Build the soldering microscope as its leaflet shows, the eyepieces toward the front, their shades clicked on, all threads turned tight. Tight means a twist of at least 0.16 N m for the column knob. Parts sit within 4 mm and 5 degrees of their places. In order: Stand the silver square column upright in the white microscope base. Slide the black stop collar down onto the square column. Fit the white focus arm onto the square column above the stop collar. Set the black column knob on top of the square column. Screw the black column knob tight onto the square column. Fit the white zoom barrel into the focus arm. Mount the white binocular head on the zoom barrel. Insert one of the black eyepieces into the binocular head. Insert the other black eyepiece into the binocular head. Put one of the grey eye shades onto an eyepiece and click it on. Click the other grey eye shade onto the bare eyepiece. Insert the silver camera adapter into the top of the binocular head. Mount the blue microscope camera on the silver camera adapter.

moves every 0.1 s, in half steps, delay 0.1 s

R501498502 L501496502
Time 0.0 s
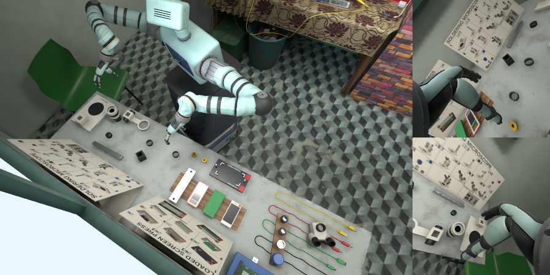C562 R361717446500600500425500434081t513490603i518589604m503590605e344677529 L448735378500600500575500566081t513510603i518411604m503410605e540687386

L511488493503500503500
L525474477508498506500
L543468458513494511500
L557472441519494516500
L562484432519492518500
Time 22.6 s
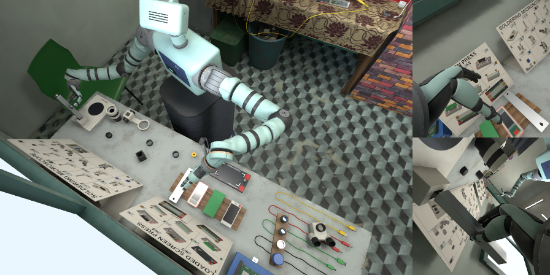C562 R299746431467500406594500467018t513524607i518555607m503555608e361749497 L471718322474595518564503577081t513510603i518411604m503410605e558694371

hold
R502498499497504503500
R501502498495510505500
hold
R502496501499504502500
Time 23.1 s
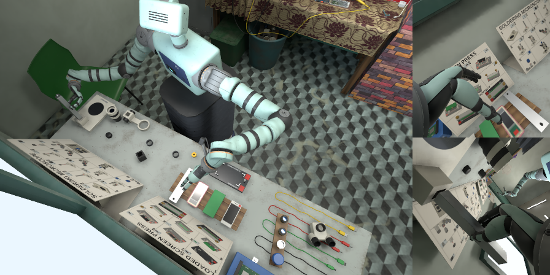C562 R299746430463498407593502463018t513524607i518555607m503555608e362751497 L471718322474595518564503577081t513510603i518411604m503410605e558694371

hold
hold
hold
R502498499
R502502499
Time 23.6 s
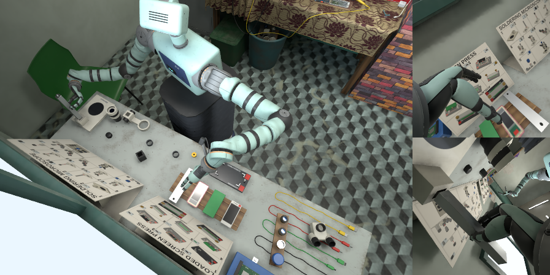C562 R299746430462497408592502462018t513524607i518555607m503555608e363752496 L471718322474595518564503577081t513510603i518411604m503410605e558694371

R501508502
R501514504
R502516501
R502520501
R501522502
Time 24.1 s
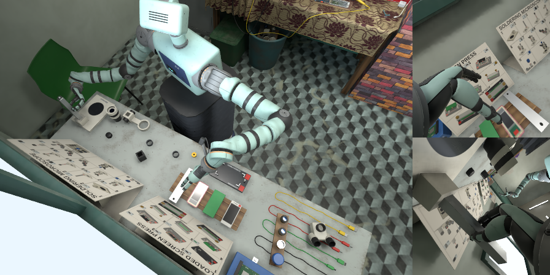C562 R299751430462497408592502462018t513524607i518555607m503555608e364752496 L471718322474595518564503577081t513510603i518411604m503410605e558694371

R501520502
R502516501
R502514501
R501510502
R501504502
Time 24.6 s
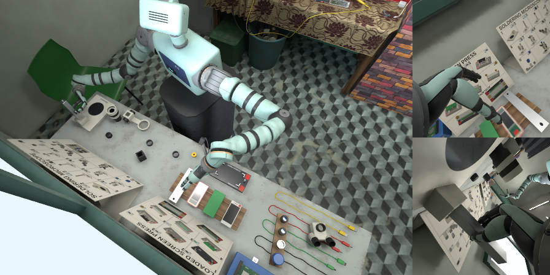C562 R299757430462497408592502462018t513524607i518555607m503555608e364752495 L471718322474595518564503577081t513510603i518411604m503410605e558694371

hold
hold
hold
Rt498505499i500492498m500493498
R501496502t501500500i501500500m500499500
Rt500499500i500501500m500501500
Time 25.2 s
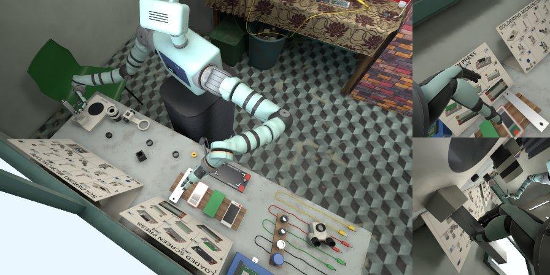C562 R299757430462497408592502462018t513524607i518555607m503555608e364752495 L471718322474595518564503577081t513510603i518411604m503410605e558694371

Ri500503500m500503500
R502496506t500500499i499503500m500503500
R505498509t500498499i500503499m500503499
R507498517t500494498i500505499m501505498
R511498524t500492498i500508499m501508498
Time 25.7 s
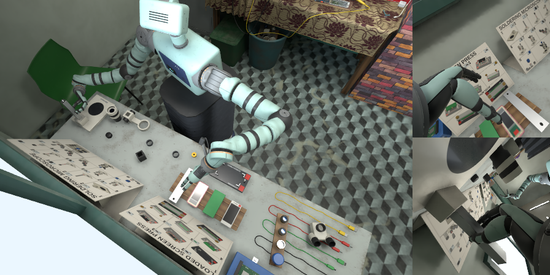C562 R299757431462497408592502462024t513521607i518558607m502558608e364752496 L471718322474595518564503577081t513510603i518411604m503410605e558694371

R512498528t500490498i500511499m501512498
R513494532t500488499i500514499m500514499
R518480537501498498500t500490499i500510499m500510499
R522460537505498497500t500494500i500505500m500504500
R527434530511498493500
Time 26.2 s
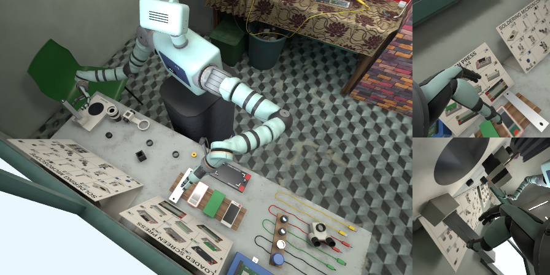C562 R303756438462498407593502462053t513508604i518573605m503573606e368755502 L471718322474595518564503577081t513510603i518411604m503410605e558694371

R530414519516496491500i500499500e495494536
R535406505518494491500
R536404497520494489500
R540404487520496489500
R544410480522498488500
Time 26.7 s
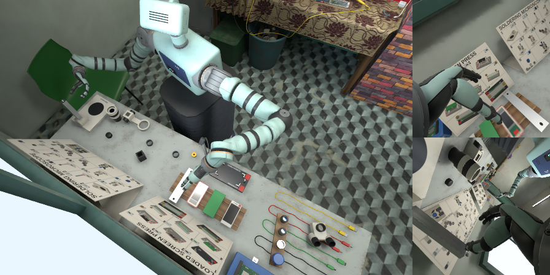C562 R311737442465514408593500464056t513505604i518574605m503574606e366753513 L471718322474595518564503577081t513510603i518411604m503410605e558694371

R549416473522498488500
R551420468522498490500e455452502
R556428460522500490500
R560438453522504490500
R565452450523506492500
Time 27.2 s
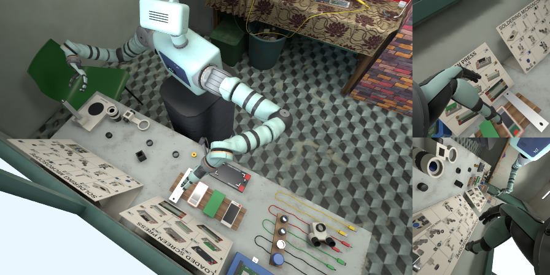C562 R325713434468540414593498464056t513505605i518573605m503574606e355740517 L471718322474595518564503577081t513510603i518411604m503410605e558694371

R569462447521506492500
R571474442519508493500e468462459
R573488439517510493500e476470448
R572500437515514496500e482476447
R572510437514514496500e486480442
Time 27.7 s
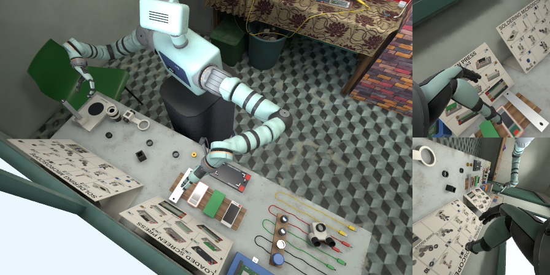C562 R342706420466558426591499458056t513505605i518573605m503574606e345729509 L471718322474595518564503577081t513510603i518411604m503410605e558694371

R572522437511516495500e493492436
R570532438509518495500e502504431
R571540440508518498500e512514428
R569546440506518498500e522522428
R566554443504518499500e533532429
